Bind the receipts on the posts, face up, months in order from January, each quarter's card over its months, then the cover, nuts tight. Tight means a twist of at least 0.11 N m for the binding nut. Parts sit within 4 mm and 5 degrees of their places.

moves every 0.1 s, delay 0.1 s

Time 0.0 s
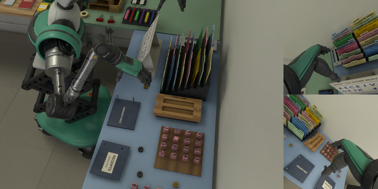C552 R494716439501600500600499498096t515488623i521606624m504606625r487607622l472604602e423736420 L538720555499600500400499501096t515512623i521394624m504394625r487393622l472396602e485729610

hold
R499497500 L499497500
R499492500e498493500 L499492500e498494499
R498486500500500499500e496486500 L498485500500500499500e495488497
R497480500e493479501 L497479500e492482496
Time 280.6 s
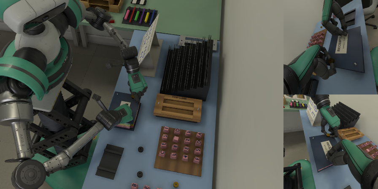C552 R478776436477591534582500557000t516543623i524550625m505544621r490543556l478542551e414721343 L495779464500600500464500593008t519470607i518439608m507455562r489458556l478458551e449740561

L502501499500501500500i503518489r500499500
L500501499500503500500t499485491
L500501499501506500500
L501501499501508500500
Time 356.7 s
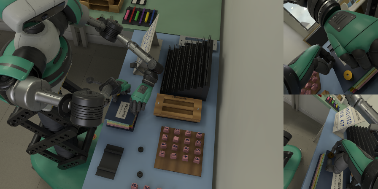C552 R478779466500600500538500593011t517527606i518563606m506543574r490540566l478539559e462678379 L494776442482594470548535581000t512458618i524451625m503452624r490458560l479460554e465740539

R499501499500537501500t501507498r500500497l501501497
R499500498500553501500t501507498i501495499m500500497r500500497e496556487
R500500499499559500500i500494499m500500497r500500497l500500498
R500500500499562500500t501507497m500500497r500500497l500500498 Lt498501500
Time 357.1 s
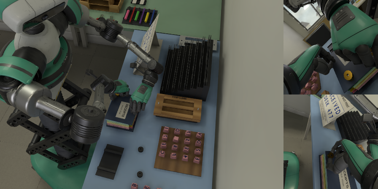C552 R477779465499600500585501552007t517530606i518562606m507544569r490540562l479540556e462696374 L494776442483594470548535581000t512458619i524451625m503452623r490458560l479460554e465740539

R499500500499563500500i501493498m500500497r500500497l500500498
R500501500499563500500t501504498i501497499m500500499r500500499l500500499
R500501501499563500500t501500500i500500499m500500502r500500502l500500501e505536550
R500500501499550500500t501499500i500501500r500500502
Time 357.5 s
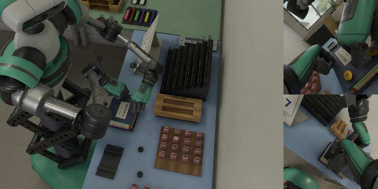C552 R476779465500600501595501468007t516530606i518562607m507543568r490540560l478540555e464712391 L494776442483594470548535581000t512458618i524451625m503452623r490458560l479460554e465740539

R501500501499526500500t501498500i500502500
R502501500499496500500t501497501i500502500 L499508500
R502501500500466500500t501497500
R502501499500447500500
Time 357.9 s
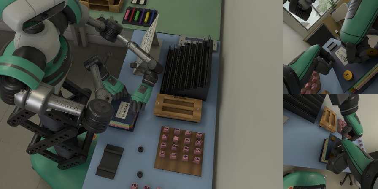C552 R477779466500600500594500467011t517528606i518564607m507544569r490540561l478540556e465712392 L494776442483594470548535581000t512458618i524451625m503452624r490458560l479460554e465740539

R502501499500440500500t500498500i500501500
R501501499501438500500i500501500
R501501500501438500500t499499500
R501501500501440500500i500497501m500500505r500500505l501499504
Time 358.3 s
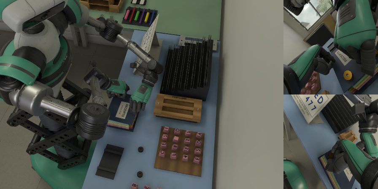C552 R477779466500600499586501551013t517526606i518565606m507544569r490540561l478540556e463695376 L494776442483594470548535581000t512458618i524451625m503452624r490458560l479460554e465740539

R500502500501442501500t500500501
R500502499502452502500i500497502
R501501499502473501500t501503500i500500501r500501500
R501502499501491501500t501506498i501497499m500500497r500500497l500500498
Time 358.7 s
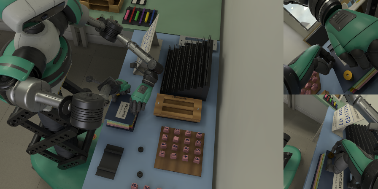C552 R478779466500600500538500592011t517527607i518562607m507543574r490540566l479539560e462678378 L494776442483594469548535580000t512458618i524451625m503452624r490458560l479460554e465740539

R500502499t501508497i501495498e500503499
Rm500500497r500500497l501500497e500504498
Rt501506498i501493498m500500497r500500497
Rm500500497r500500497l501501497
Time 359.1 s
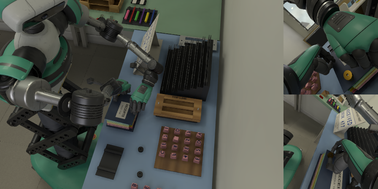C552 R478779466500600500537500593007t518531605i519562607m507544570r490540562l479539556e462678378 L494776442482594470548535581000t512458618i524451625m503452624r490458560l479460554e465740539

Rt501506498m500500497r500500497
Rm500500497r500500497l500500498 Lm499496503
Ri501492497m500500497r500501497l500500498 L499507500
hold
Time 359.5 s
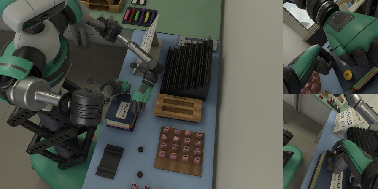C552 R478779466500600500537500593007t518531606i519562607m507544566r491540559l479540553e462678378 L494776442482594470548535581000t512458618i524451625m503452624r490458560l479460554e465740539

Rm500500497l500501498
Rm500501498r499501499
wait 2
Rm500501499r500501499l500501499
hold
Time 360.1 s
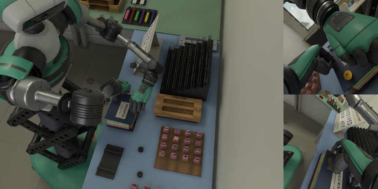C552 R478779466500600500537500593008t518531606i518562607m507545563r490542556l478542551e462678378 L494776442483594470548535581000t512458618i524451625m503452624r490458560l479460554e465740539

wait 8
R499502501499521501500e496532482
R500502500499542501500e493557477
R500501499500556500500e497559492 Lt498500501
R500501500499560500500 Lm499496503
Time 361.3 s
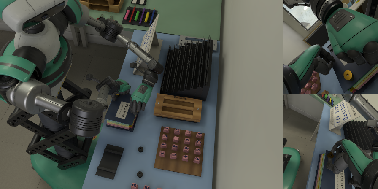C552 R478779465499600500568501574008t518531606i518562607m507545563r490542556l478542551e461694372 L494776442483594470548535581000t512458618i524451625m503452623r490458560l479460554e465740539

R500501501499563500500
R500501501499563500500i501494497r500501500 Lt499498500m500497502l500500501
R500501501499563500500t500503499i500497499 Lt501487496i498506497m500502499
R501501502499562500500t501500500i500501500r500499500e504535551 Lt503477491i496512494m500507496r500500499l500500499
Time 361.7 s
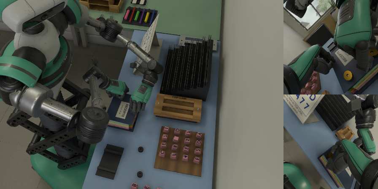C552 R477779465500600501600500496008t517531607i518561607m507545563r490543556l478542551e464710386 L494776442483594470548535581000t512457619i524451625m503452624r490458560l479460555e465740539

R501501502499546500500t501499500r500499500 Lt504476490i496513494m501508495r500499498l500499498
Rt501498500i500502500 Li496512494m502509495r500499497
R503501500499489501500t501497500i500502500 Lt504481491l500499498
R503501499500461500500t501497500i500503500 Lm503510494r500499498l500499498
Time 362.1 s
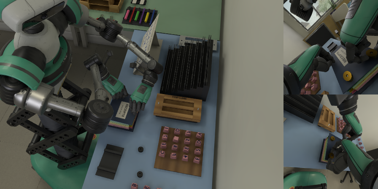C552 R476779466500600500587500450011t516529607i518563607m507545563r490542556l478542551e464715394 L494776442482594469548535580000t514446618i524453624m502452623r490457558l478459553e465740539

R502501499500445500500t501497500 Lt503489495i495509495
R501501500500440500500i500502500 L500508502t503493497i495508496m501503498
R501501501501438500500i500502500 Lt502498500i496506497m501500500r500499498l500499498
R501501500501438500500i499501501m500499506r500499504l500498504 L501508502t501505503i498502498m501497502
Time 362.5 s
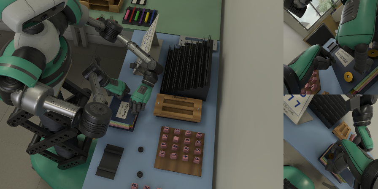C552 R477779466500600499597500524015t518526606i518566607m507545563r490542556l478542551e463699379 L494776442482594470548535581000t514439615i524455623m504457620r490457556l478458551e465740539

R501501500501440501500t500505500i500497501m500498512r500498510l501497509 Lt500513507i500499500m501494504r499499498l500499498
R500502500501442501500 Lt498518508i501497500m501492504l501500500
R501502500502456501500i500496501 Lt497518508r500501502l501501502
R502501499502478501500t499500500i499501501 Lt496517508r500502504l501502504
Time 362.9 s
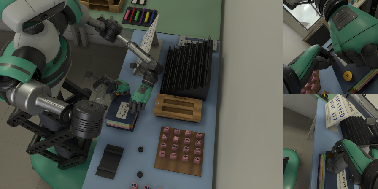C552 R478779466501600499547501588009t518529606i518563607m507543574r490540565l479538559e462680377 L494776442482594470548535581000t517440617i524453623m505456621r490456555l478457549e465740539

R501501500501505501500t500502498i500498499m500500498r500501498l500501498 Li501498499r500502504l501502504
R500502500500530501500t500505497i501496498m500500497r500500497l500500497e495541480 Li501498499m500492503r500501503
R500501499499548501500t501506497i501495498m500500497r500500497l501500497 Lt495518507i501498500
R500500499499558500500t501507498i501494499m500500497r500500497l501500497 Li501498501l500500501
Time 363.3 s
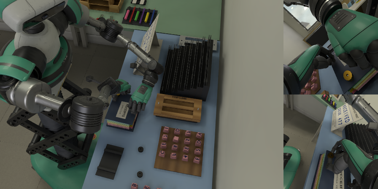C552 R478779466500600500560500580007t517530606i518562606m507543572r490540564l479539557e461691373 L494776442482594470548535581000t517441618i525452621m505455620r490458559l479459554e465741539

R500500500499562500500m500500497r500500497 Lt495517506
R500500501500563500500m500500497r500500497l500500498 Lt494517506i502498502
R500500501499563500500t501505498i501496499m500500499r500500499l500500499 L500507501r500501501
R500501501499563500500t501501499i500499499m500500501r500500501l500500501e506535551 Lm499492504
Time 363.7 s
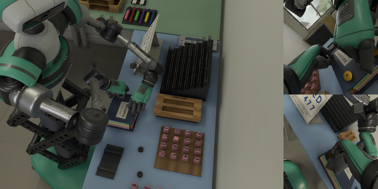C552 R477779465499600501600501507007t517530607i518562607m507543568r491540560l479539554e463709384 L494776442482594470548535581000t516442618i525452622m505455620r490458560l478459554e465740539

R500500501499556500500t501499499i500501499m500500502 Li502497501
R501500502499534500500t502498500i500502500
R501500502499506501500t502497499i500503500 L499508501i502497502
R502500500499474500500t501497500i499503500 Lt494514504
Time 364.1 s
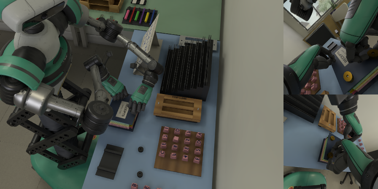C552 R476779465500600501586500449009t516529606i519563606m507543570r491540561l479539556e464716395 L494776442482594470548535581000t516444619i526452622m504454621r490459561l478459554e465740539

R502501499500451500500
R502500499501441500500
R501500500501439500500 Lt493513504
R501501501501438500500 Li502497501
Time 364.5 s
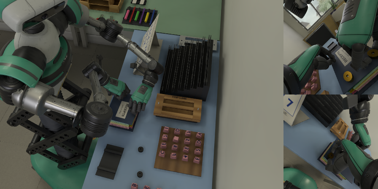C552 R477779465500600499599500513013t517526606i518565606m507543570r491540561l479539556e464701380 L494776442482594470548535581000t516445619i526452623m504454620r490459561l478459554e465740539

R501501501501439500500t500503501i500498502m500500504r499500505l500500504
R500501500502441501500t500505500i500497502 Lt493513504
R500502500502447501500 Li503497502
R501502499501467501500t500504500i499502501
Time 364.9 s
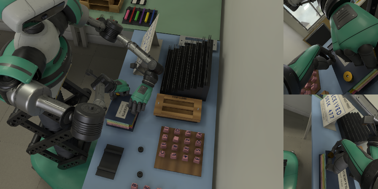C552 R478779466500600499555500583009t517530606i518564607m507543574r490540566l479539559e462683376 L494776442482594470548535581000t516445619i526452622m504454620r490459561l478459554e465740539

R500502499501490501500t500499500i500499500
R498502500500518501500t501502498i501496498m500500498r500501498l500500498e497525486
R498501500500540501500t501505497i501493498m500500497r500500497l501500497
R499501499499555501500m500500497e498555492 L499508500
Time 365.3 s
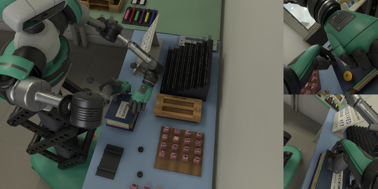C552 R478779466500600500553500585007t518531606i518563606m507543573r490540565l479539558e461688373 L494776442482594470548535581000t516445619i527452623m504454620r490459561l478459554e465740539

R501500498499561501500t501506498i501493498m500500497r500500497l501501497 L499507501
R500501499499562500500i501492498m500500497r500500497
R499501500499563500500i501494498l500500498
R498500501499563500500t501503499i500498499m499500500r500500501l500499500
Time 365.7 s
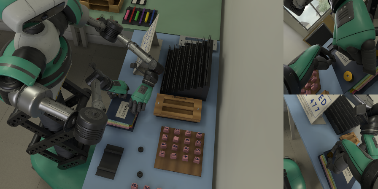C552 R477779465499600500598501518006t516531606i518561607m507543569r490540561l479540555e463706382 L494776442482594470548535581000t516445619i526452623m504454620r490459561l478459554e465740539

R498500502499562500500t502500500i500501500m500500502l500500501e504535550 Lt492513504
R499500502498545500500t502499499i500503500l500500502
R501500502498521500500t501497500i499504500r500500501
R502500502500489500500t502496501i499504500
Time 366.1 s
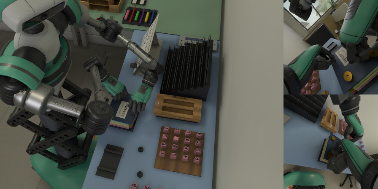C552 R476779465499600500586500450007t514531606i518563606m507543570r490540563l479539556e464716395 L494776442482594470548535581000t516445619i527452623m504454620r490459561l478459554e465740539

R502500502501461500500t503497500 Li503497501
R502500500500445500500
R501500500500440500500
R501500500501439500500t501499500
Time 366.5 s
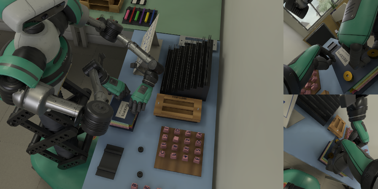C552 R477779465500600499600500503012t517527606i518566606m507543570r490540563l478539557e464703383 L494776442482594470548535581000t516445619i527451623m504454620r490459561l478459554e465740539

R501501500502438500500t499500500i500500501
R500501500502440501500t499500500
R500502501502442501500 Lm499492505
R501501500502456501500
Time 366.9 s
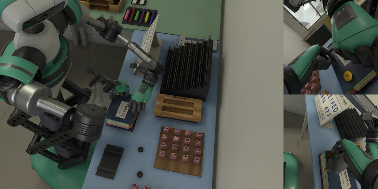C552 R478779466500600499563501578013t516527606i518566606m507543570r490540563l478539557e462685375 L494776442482594470548535581000t516445619i527452623m504454620r490459561l478459554e465740539

R502501500501478501500
Lm499492504
Ri500501501 Lt493513503
hold
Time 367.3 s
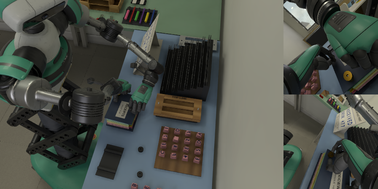C552 R478779466500600500537500593012t516527606i518565606m507543570r490540563l478539557e463677379 L494776442482594470548535581000t516446619i527451623m504455621r490459561l478459554e465740539

R500496500t500498500i499504502m500500501r500500501l501500501
R500487500500503500500t501497500i499505502m500500502r500500502
R500483500500507500500m500500503l500500502
R500485500500511500500t501499501i500501500r500500502
